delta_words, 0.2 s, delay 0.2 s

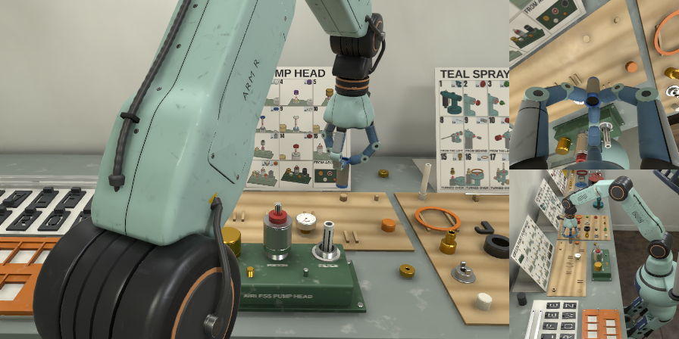R 178 373 761, 1 100 1, 50 0 -86, 19, tips 0 -20 131, 14 8 131, -15 9 131. Base. Camera 501, 0 45 89, 100 0 0

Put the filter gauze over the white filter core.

R left 28 up 39 near 87 tipaway 0 close 14t500504497i493496495m508495495
